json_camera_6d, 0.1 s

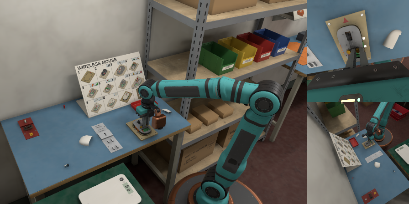R -41 116 1509, -8 81 59, 82 -29 50, 12. Camera 1829, 8 -81 -58
{"arm": {"position": [-0.041, 0.116, 1.509], "rotation": [-0.572, -0.516, 0.637, 0.816, -0.286, 0.502], "gripper": 0.012}}

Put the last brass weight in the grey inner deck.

{"arm": {"position": [-0.041, 0.120, 1.511], "rotation": [-0.572, -0.517, 0.637, 0.816, -0.285, 0.502], "gripper": 0.007}}
